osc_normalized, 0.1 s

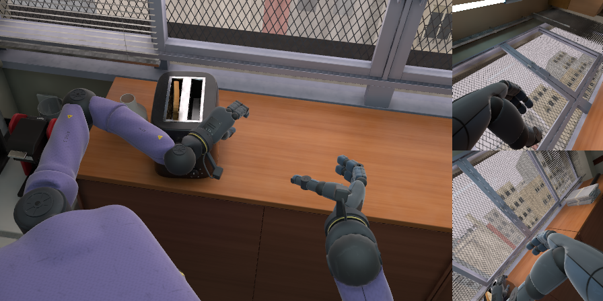R 474 -86 489, 2 97 -25, 97 -7 -21, 83, tips 17 -11 104, 26 92 107, 7 92 107. L 575 280 255, 74 33 -59, -60 -6 -80, 36, tips 17 -15 106, 26 -66 107, 7 -66 107. Camera 0 -450 1176, 40 54 -74, 81 -58 2

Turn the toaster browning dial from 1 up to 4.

[0.000, 0.000, 0.000, 0.000, 0.000, 0.000, -1.00, 0.000, 0.000, 0.000, 0.000, 0.000, 0.000, 0.000, 0.000, 0.000, -0.012, -0.028, -0.043, -0.033, -0.087, 0.060, 0.13, 0.000, 0.000, 0.000, 0.000, 0.000, 0.000, 0.000, 0.000, 0.000]
